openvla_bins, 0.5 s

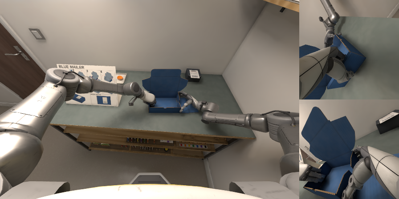R 209 15 838, -94 22 27, 1 -77 64, 104, tips 6 -35 118, 25 135 119, 6 133 122, -12 130 120. L -1 32 849, 0 32 95, -99 -15 5, 3, tips 17 -40 133, 24 -61 132, 7 -58 131, -11 -47 60. Base. Head 0 50. Camera 702, 0 -64 -77

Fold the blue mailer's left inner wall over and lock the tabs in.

128 128 128 128 128 128 255 128 128 128 128 129 127 128 128 128 128 128 128 128 128 129 128 128 128 0 125 155 141 129 121 130 128 122 130 128 128 128 128 128 128 128 128
